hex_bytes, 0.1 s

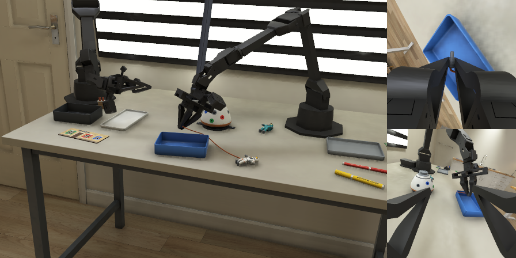R -159 388 1407, 95 4 -31, -28 -32 -91, 66. L -24 470 1252, -44 87 -24, 69 49 54, 8. Camera 542, 1 36 93, 100 -3 0

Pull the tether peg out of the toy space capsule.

80080080080080080000080F78387C8117F37A3F2D
